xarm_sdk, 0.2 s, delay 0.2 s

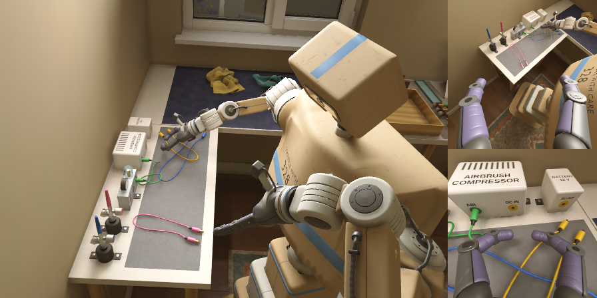R 358 -588 47, 73 -33 -60, -41 -91 -1, 28, tips 0 -22 130, 0 22 131. L 268 87 388, 24 -66 -71, -85 -50 18, 126, tips 0 75 146, 0 -74 147. Base. Camera 471 553 945, -24 -74 -63, -96 26 6
right.set_servo_cartesian([358.3, -588.5, 47.2, -179.5, -53.1, -24.7])
right.set_gripper_position(186)
right.move_thumb(0.0, -22.1, 129.8)
right.move_index(0.0, 22.0, 130.6)
left.set_servo_cartesian([268.3, 86.9, 388.2, 166.0, -42.8, -49.7])
left.set_gripper_position(850)
left.move_thumb(0.0, 74.6, 146.0)
left.move_index(0.0, -74.1, 146.5)
base.move(0.0, 0.0, 0.0)

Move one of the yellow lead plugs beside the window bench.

right.set_servo_cartesian([315.6, -674.7, 43.8, -180.1, -54.8, -28.6])
right.move_thumb(0.0, -22.2, 129.7)
right.move_index(0.0, 22.2, 130.5)
left.set_servo_cartesian([268.2, 86.8, 388.5, 166.1, -42.9, -49.7])
